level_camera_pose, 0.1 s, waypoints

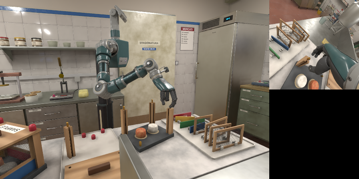R 166 218 701, 3 100 0, 56 -2 -83, 39, tips 15 20 124, 24 74 126, 6 74 125, -10 40 66, -21 39 60. Base. Camera 406, 0 19 98, 100 2 0
R541554425503600500556498417039t500500500i500500500m500500500r500500500l500500500 B500500500

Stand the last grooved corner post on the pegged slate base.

R520552418503600500556498417039l501500499
